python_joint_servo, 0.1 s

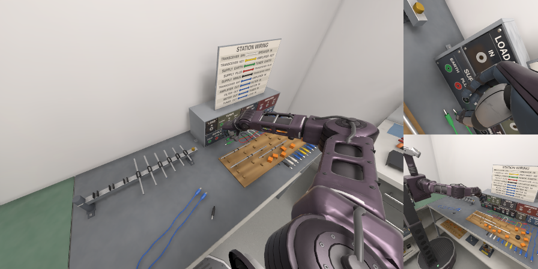R joints 90 77 -108 95 67 -37 9, 516 -407 980, 8 -25 -97, 95 31 0, 18, tips 13 24 105, 20 55 106, 5 55 105, -8 34 56, -18 33 50. Torso joints 732. Base. Head -28 42. Camera 124 -43 1460, 65 -35 -67, -47 -88 0
arm.servo_j([1.577, 1.338, -1.882, 1.666, 1.165, -0.640, 0.158])
arm.gripper.move(0.018)
arm.move_thumb(0.013, 0.024, 0.105)
arm.move_index(0.020, 0.055, 0.106)
arm.move_middle(0.005, 0.055, 0.105)
arm.move_ring(-0.008, 0.034, 0.056)
arm.move_little(-0.018, 0.033, 0.050)
torso.move(0.732)
base.move(0.000, 0.000, 0.000)
head.move(-0.490, 0.734)

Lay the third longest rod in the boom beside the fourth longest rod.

arm.servo_j([1.530, 1.385, -1.876, 1.598, 1.133, -0.614, 0.219])
arm.move_index(0.020, 0.054, 0.106)
arm.move_ring(-0.008, 0.034, 0.055)
arm.move_little(-0.018, 0.033, 0.049)
head.move(-0.487, 0.734)
